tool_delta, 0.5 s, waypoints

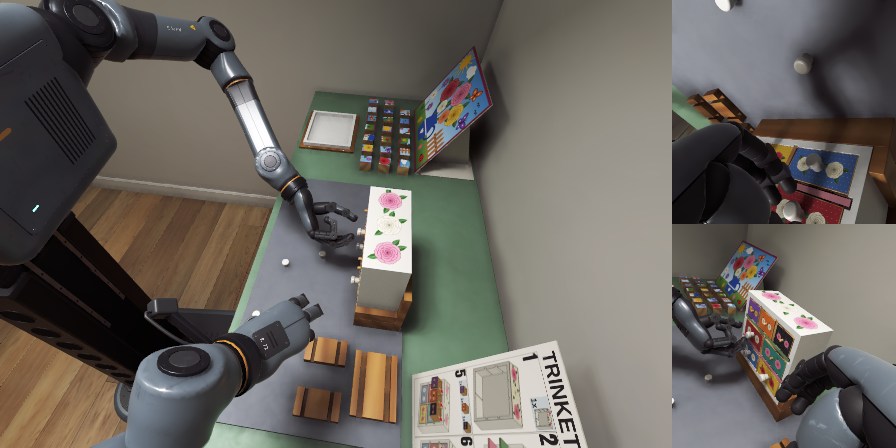R -81 490 202, -14 92 36, 86 -7 50, 61, tips 17 7 124, 27 85 125, 6 84 125, -13 40 66. L 41 574 464, 98 7 -16, 17 -64 75, 25, tips 17 -26 123, 25 -67 125, 6 -67 124, -13 -40 66. Base. Camera 719, 1 77 64, 100 -2 0

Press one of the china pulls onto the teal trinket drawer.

R534534567487482475472t500512500i499485500m500485500r500500500 L537576473497547489501t500500500i499501500m500500500r500499499 B500500500
